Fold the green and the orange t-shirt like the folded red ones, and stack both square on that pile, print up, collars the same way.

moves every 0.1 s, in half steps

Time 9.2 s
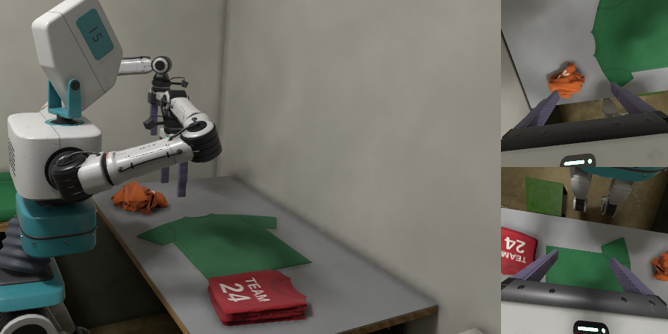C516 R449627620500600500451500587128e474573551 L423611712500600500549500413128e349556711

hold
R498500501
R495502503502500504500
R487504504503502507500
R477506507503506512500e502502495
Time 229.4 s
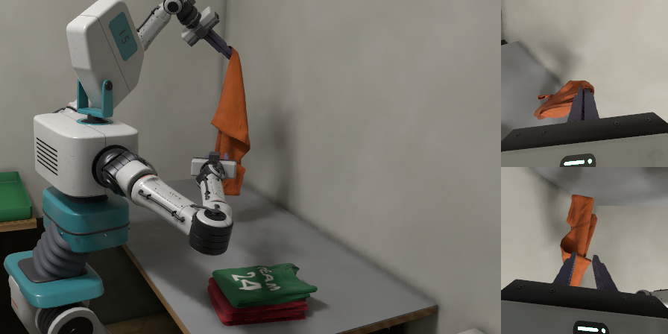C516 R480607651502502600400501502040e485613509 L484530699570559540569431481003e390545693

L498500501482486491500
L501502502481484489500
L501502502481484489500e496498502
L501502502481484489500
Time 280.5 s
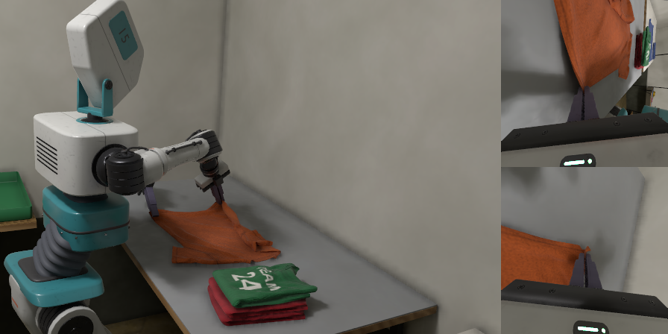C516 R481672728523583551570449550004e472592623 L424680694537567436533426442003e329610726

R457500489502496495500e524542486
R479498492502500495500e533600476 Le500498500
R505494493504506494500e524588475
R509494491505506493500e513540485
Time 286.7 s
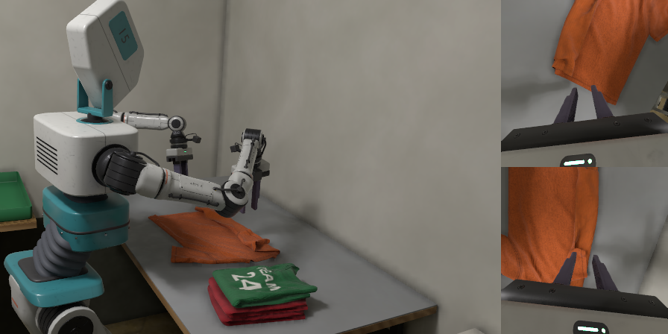C516 R509658671501599515581490557040e493622594 L446664718513597480462486408036e360600730

R529508473492502506500 L530510508517524503504
R530510475493502508500 L530512508516522501500
R527510474495502507500 L529514506516522501500
R524510475494502505500 L530516503516522501500
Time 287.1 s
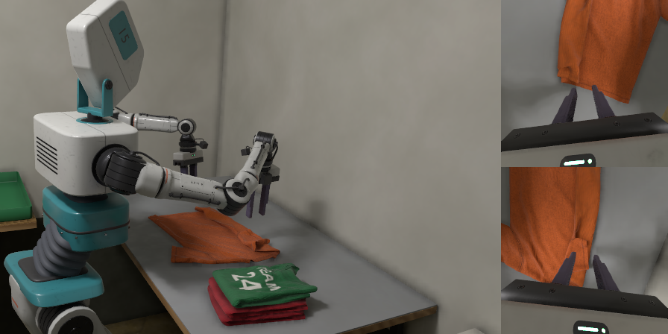C516 R515661665496599510583498556043e494621592 L453667719509599489447496415038e370600728

R523510478494502505500 L530516503516522501500
R524510480494502505500 L529518504514520502500
R524510480494502505500 L526518503514518502503
R520508482494500505500 L525518501514518502500
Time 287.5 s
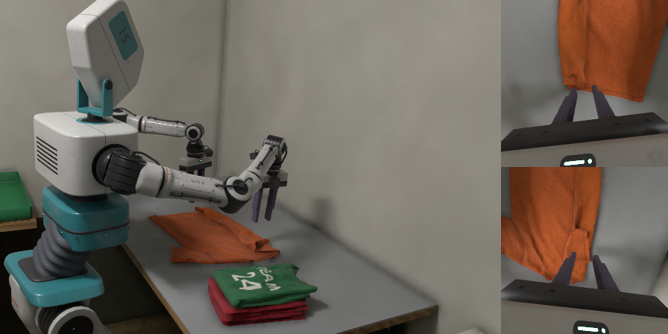C516 R520663661491599505583504555043e495619592 L459671720506600499435504424038e379600725

R516508483495500504500 L525516501512516501500
L514510502506510499500
R503502496
L500500500
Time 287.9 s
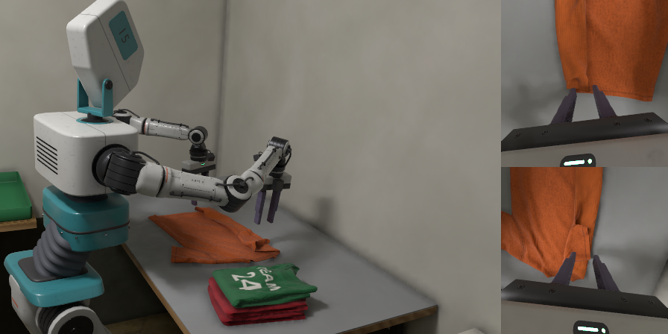C516 R521664659490599504583506555043e495618593 L461673720506600503430507429041e382601724

hold
hold
hold
R503510501498498501500 L499506498500502500500
R504520503496496502500 L498512496500504500497
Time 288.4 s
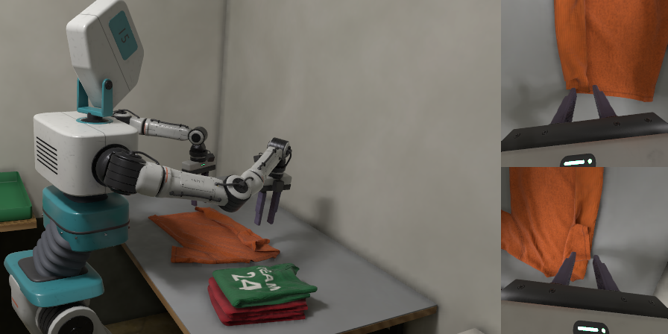C516 R522665659490599503583507556043e495618593 L461674720506600503429507429041e382601724

R502526504497494504500 L498516496502504499500
R502528504499494503500 L500516496502506499500
R502530504498494501500 L499518494502506499500
R502532504496494502497 L499518494500506500500
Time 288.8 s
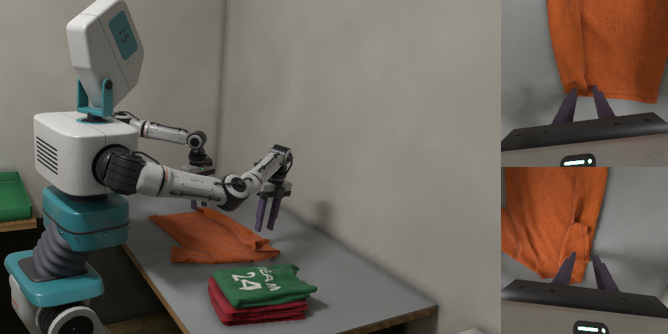C516 R522672660488599501580510560043e493618596 L461677719507600504427508432038e382603724

R502530504497494504500 L497518495500506500500
R504528503497494504500 L498518496502506499500
R504526503498494501500 L498516496502504499500
R504522503498494501500 L498514496500504500497
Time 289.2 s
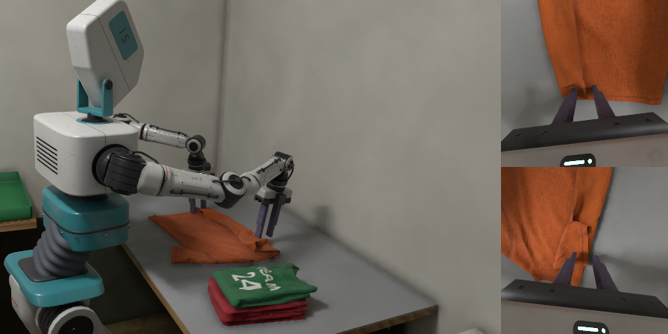C516 R523678660485599498577513563040e491618600 L461681718508600504424509435038e382604724

R503514501
L502502499500502500508
L502500499
hold
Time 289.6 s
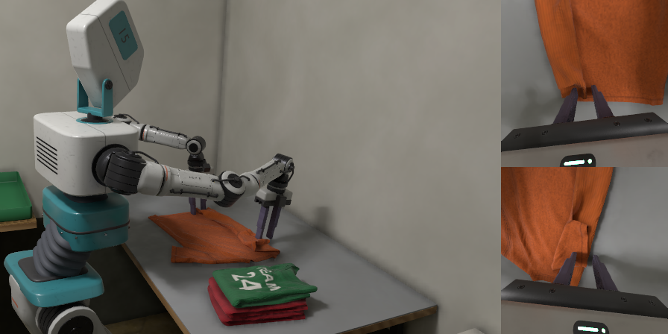C516 R523679661485599497576513564040e490617601 L461682718508600504423508436036e382605724

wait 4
R500502500 L501500502500500500495
R497504499500500500497 L501500502500500500490
R497506499 L503500501
R499504498500500500493 L504500503500500500490
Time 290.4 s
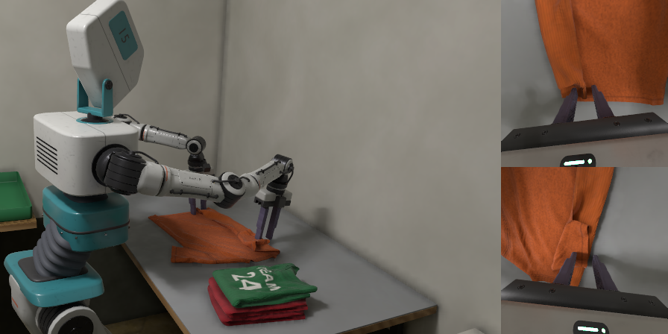C516 R523679660485599498576513564037e490618600 L461682718508600504423508436030e382605724

R499502498 L504500503500500500490
R496502497500500500495 L504500503500500500490
R495502498 L504500503500500500490
R495500498500500500494 L504500505500500500492
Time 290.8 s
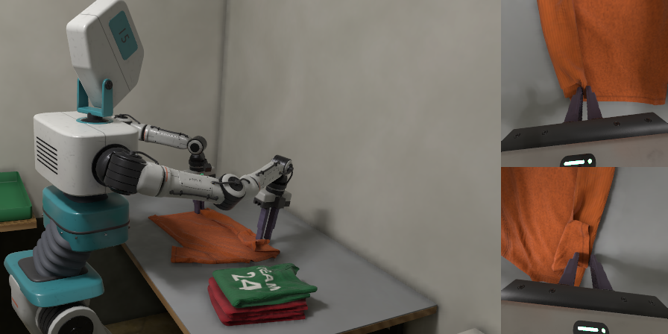C516 R522680660485599497576513564028e491619599 L462682719507600504423508436010e383605724

R496500495 L506500504500500500495
R496500495 L506500504
R496500497 L504500503
hold
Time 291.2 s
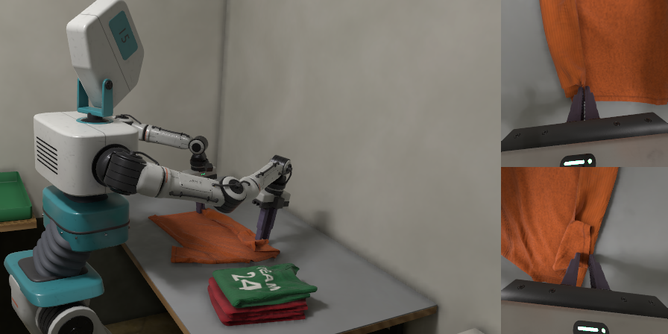C516 R521680659485599498576513564022e491621598 L463682719507600504423508437004e384605723

hold
hold
R499502498500500500497
R499502498500500500504
R499504498
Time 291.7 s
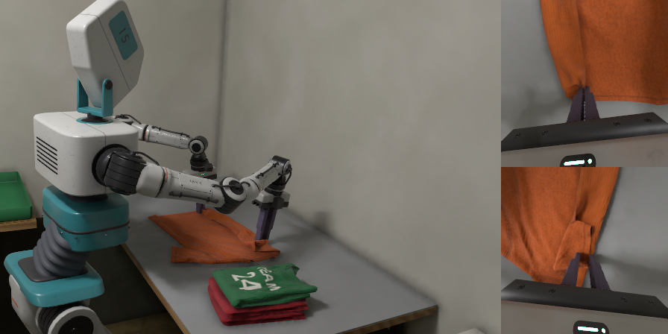C516 R521680659485599498576513564022e491621597 L463682719507600504423508436004e384605723

R497502499500500500490
R496502497
R496502497500500500496
hold
